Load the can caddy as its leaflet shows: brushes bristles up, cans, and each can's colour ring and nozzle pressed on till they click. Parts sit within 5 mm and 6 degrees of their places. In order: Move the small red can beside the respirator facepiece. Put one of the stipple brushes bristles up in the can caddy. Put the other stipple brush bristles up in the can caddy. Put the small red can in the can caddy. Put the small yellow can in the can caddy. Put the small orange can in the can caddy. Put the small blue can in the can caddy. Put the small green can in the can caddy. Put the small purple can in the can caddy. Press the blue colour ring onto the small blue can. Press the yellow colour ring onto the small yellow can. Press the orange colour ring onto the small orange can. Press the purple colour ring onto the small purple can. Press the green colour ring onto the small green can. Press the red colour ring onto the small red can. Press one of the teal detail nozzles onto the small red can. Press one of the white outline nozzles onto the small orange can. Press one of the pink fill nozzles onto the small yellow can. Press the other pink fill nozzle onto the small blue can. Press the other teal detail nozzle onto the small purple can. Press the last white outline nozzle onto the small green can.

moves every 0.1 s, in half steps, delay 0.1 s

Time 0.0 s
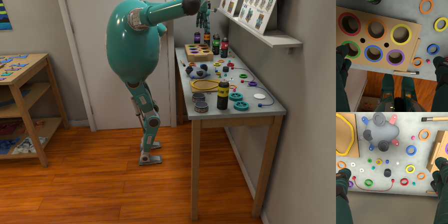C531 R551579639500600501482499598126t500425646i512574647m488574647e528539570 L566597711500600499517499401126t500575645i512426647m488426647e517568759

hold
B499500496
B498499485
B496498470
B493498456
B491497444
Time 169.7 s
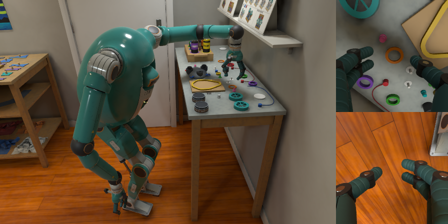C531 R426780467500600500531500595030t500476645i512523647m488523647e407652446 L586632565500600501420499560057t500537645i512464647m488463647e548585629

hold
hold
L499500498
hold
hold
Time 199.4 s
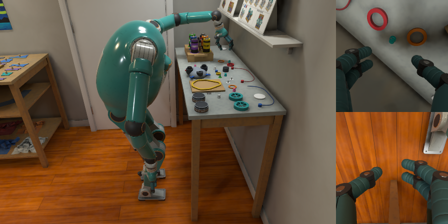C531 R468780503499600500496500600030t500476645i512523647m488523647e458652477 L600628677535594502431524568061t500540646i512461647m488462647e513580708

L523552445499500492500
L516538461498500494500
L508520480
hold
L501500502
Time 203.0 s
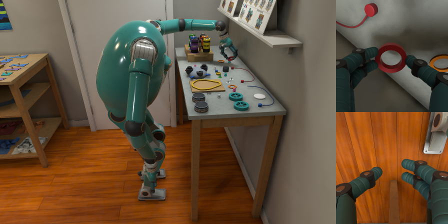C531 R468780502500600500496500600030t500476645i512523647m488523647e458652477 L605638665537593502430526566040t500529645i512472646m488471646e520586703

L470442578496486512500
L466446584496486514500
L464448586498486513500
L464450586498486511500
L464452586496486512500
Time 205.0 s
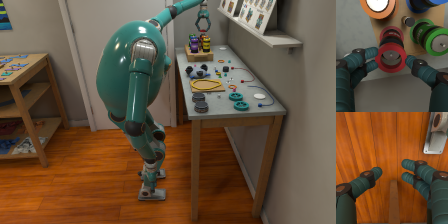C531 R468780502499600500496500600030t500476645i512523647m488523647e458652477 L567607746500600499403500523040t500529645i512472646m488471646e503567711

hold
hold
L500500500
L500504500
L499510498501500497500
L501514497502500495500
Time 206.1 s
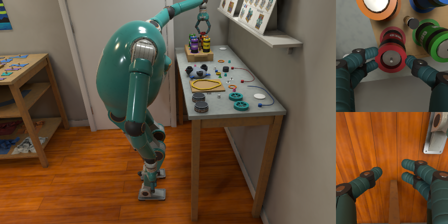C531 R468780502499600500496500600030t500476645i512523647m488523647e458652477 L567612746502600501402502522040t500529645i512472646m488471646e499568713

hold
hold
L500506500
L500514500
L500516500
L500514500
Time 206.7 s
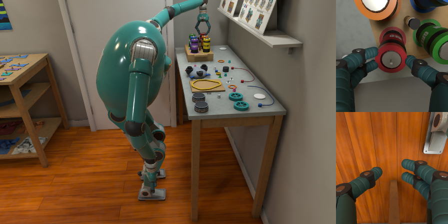C531 R468780502499600500496500600030t500476645i512523647m488523647e458652477 L567614746502600501402502522040t500529645i512472646m488471646e499569713

L500518500t500470489i500524492m500526491
L502524499
L502524499
L502520499t500470488i500523493m500525492
L502512499
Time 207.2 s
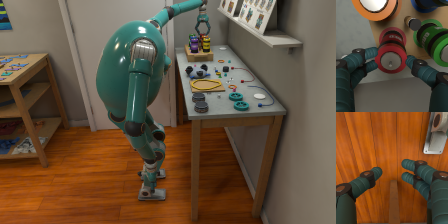C531 R468780502500600500496500600030t500476645i512523647m488523647e458652477 L566615746503600502402503522040t500529645i512472646m488471646e498569714

L502504499
L502496499
L500490500
L500490500
hold
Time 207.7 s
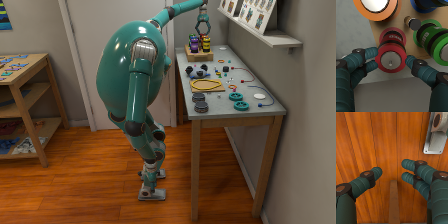C531 R468780503499600500496500600030t500476645i512523647m488523647e458652477 L567614746502600501402502522040t500529645i512472646m488471646e499569713

hold
hold
L500502500
L500504500t500477492i500518495m500519495
L500504500t500492498i500506499m500507499
Lt500501500i500499500m500499500
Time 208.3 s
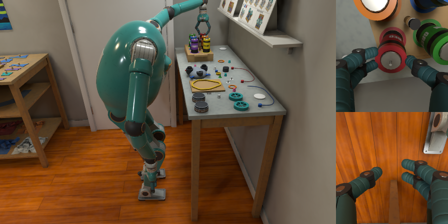C531 R469780502499600500496500600030t500476645i512523647m488523647e458652477 L567614746502600501402502522040t500529645i512472646m488471646e499569713

Lt500502500i500498500m500498500
Lt500502500i500497500m500497500
Lt500503500i500496500m500496500
Lt500506500i500494500m500495500
hold
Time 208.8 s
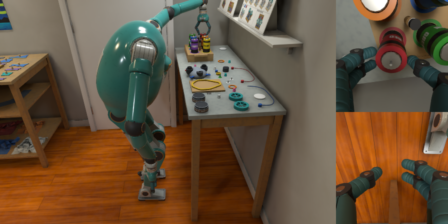C531 R469780502499600500496500600030t500476645i512523647m488523647e458652477 L567614746502600501402502522048t500533645i512468646m488467647e499569714

hold
hold
Lt500501501
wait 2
L500480500
L500460500t500496500i500504500m500504500
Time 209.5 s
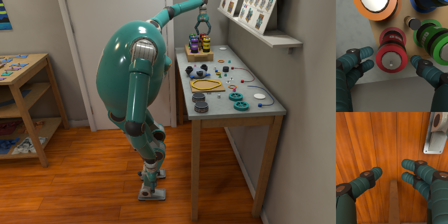C531 R468780503499600500496500600030t500476645i512523647m488523647e458652477 L567613746502600501402502522057t500538646i512463646m488464647e499569714

L506454494499496496500t500488500i500512500m500512500
L516462484498492494500t500488500m500512500
L536478462497486491500t500488500i500512500m500512500
L556496441496482489500t500495498i500503499m500504499
L564510427496482489500t500486495i500510497m500511497
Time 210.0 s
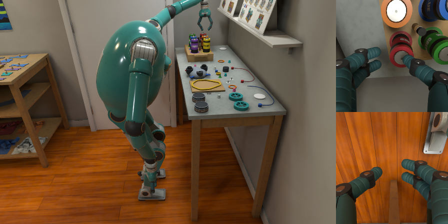C531 R468780502499600500496500600030t500476645i512523647m488523647e458652477 L572604740508600500401508514030t500524646i512476646m488477647e501567712

L566518422495484487500t500497499i500502500m500502499e512508498
L563526419497484486500t500490497i500508498m500508498e508510497
L557532419497484486500t500504503i500499502m500498502e512516498
L550544419495484487500t500498500i500502500m500502500e508520499
L547548420495484487500t500506503i500497502m500496502
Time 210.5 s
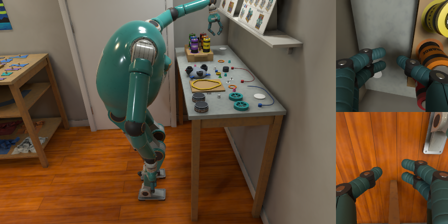C531 R468780503499600500496500600030t500476645i512523647m488523647e458652477 L590611717520598499402520498018t500517644i512482646m488482646e505570711

L541556422495484487500t500504501i500498501
L536558422495484487500
L535560422495484487500m500499500
L532564421495486487500
L533564423495486487500
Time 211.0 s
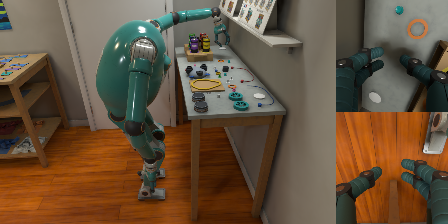C531 R468780502499600500496500600030t500476645i512523647m488523647e458652477 L600627695532595500407531482024t500521645i512480647m488480647e508577710

L530560428495486487500
L524548441496488489500e518524490
L517536458497492492500
L511518477
L502506493
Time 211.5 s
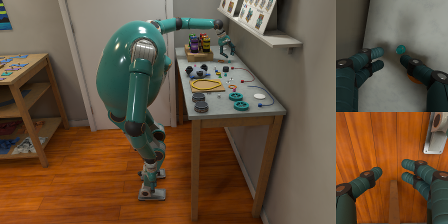C531 R468780502499600500496500600030t500476645i512523647m488523647e458652477 L607640679540592501412539471024t500521645i512480647m488480647e514585707

hold
hold
L503510501500498513500
L504522501500498525500
L506526498500500530500
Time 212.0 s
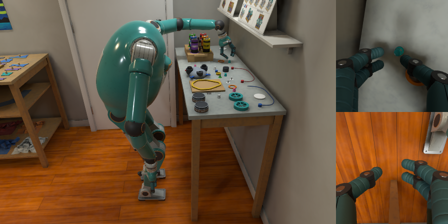C531 R468780502500600500496500600030t500476645i512523647m488523647e458652477 L607642679534594501410533471024t500521645i512480647m488480647e516586706

L504524499500500530500
L502522499499500528500
L500520500498500526500t500496500i500504500m500504500
L500516500500500523500i500505500m500505500
L502512499501500521500t500496500i500505500m500505500
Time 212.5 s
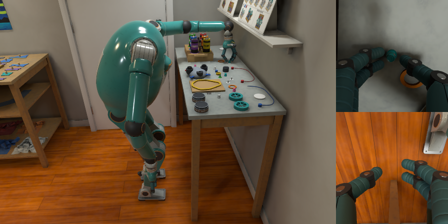C531 R468780503499600500496500600030t500476645i512523647m488523647e458652477 L607649679508600500405508471021t500519645i512481647m488481647e528590695

L499508498500500513500t500496500i500505500m500505500
L499502498499500504500t500496500i500505500m500505500
Lt500496500i500505500m500505500
Lt500496500i500505500m500505500
Lt500496500i500506500m500505500
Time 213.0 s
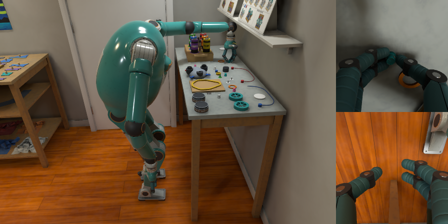C531 R468780503499600500496500600030t500476645i512523647m488523647e458652477 L607650679500600500404500471007t500514645i512489647m488489647e533590690

Lt500501500i500506500m500501500
Lt500498499i500502499m500502499
Lt500494498i500503498m500504498
L500502500i500502498
Lt500495498i500502499
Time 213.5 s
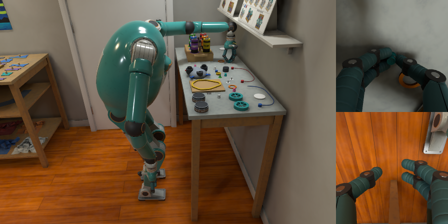C531 R468780502499600500496500600030t500476645i512523647m488523647e458652477 L607650679500600500404500471004t500513646i512492647m488490647e533590690

hold
hold
hold
L501494502500500494500
L501486502501500485500
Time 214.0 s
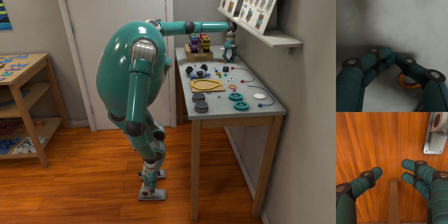C531 R468780502499600500496500600030t500476645i512523647m488523647e458652477 L607650679501600500404501471004t500512645i512491647m488490647e533590690

L499480503502500474500
L498480501502500468500
L496476501501500466500
L496472499501500466500e445480544
L494464502499498473500
